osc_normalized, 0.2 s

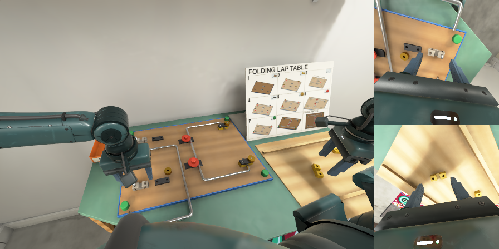R 214 -544 73, -1 0 -100, 80 -61 -1, 66. L 361 45 68, -1 -1 -100, 10 99 -1, 67. Base. Head -19 41. Camera 109 -27 468, 71 -24 -66, -32 -95 0

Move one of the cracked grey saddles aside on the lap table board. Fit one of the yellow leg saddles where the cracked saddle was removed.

[0.009, -0.016, -0.101, 0.000, 0.000, 0.025, -0.21, -0.002, -0.006, -0.078, 0.000, 0.000, 0.000, -0.22, 0.000, 0.000, 0.000, 0.000, 0.000]
